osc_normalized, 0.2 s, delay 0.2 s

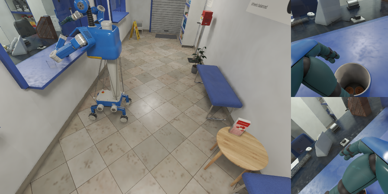R 470 -168 1273, 63 69 -35, 64 -72 -28, 96, tips 15 -12 123, 21 106 124, 4 106 125. L 554 -123 979, 6 -48 -87, -100 -9 -1, 96, tips 15 12 123, 21 -106 124, 4 -106 125. Base. Camera -588 1498 1665, 2 -75 -66, -100 -6 4

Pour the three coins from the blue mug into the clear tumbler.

[0.000, 0.000, 0.000, 0.000, 0.000, 0.000, -1.00, 0.000, 0.000, 0.000, 0.000, 0.000, 0.000, 0.000, 0.000, 0.000, 0.009, -0.039, -0.063, 0.000, 0.000, 0.000, -1.00, 0.000, 0.000, 0.000, 0.000, 0.000, 0.000, 0.000, 0.000, 0.000, 0.000, 0.000, 0.000]
